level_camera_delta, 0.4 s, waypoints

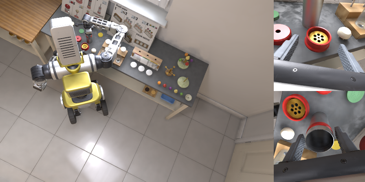R -194 1625 1030, 0 100 0, -26 0 97, 65. L -267 1691 934, 74 38 56, 60 0 -80, 86. Base. Camera 1734, 13 94 31, 99 -14 0

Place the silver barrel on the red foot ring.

R500509500500500500500 L500500500
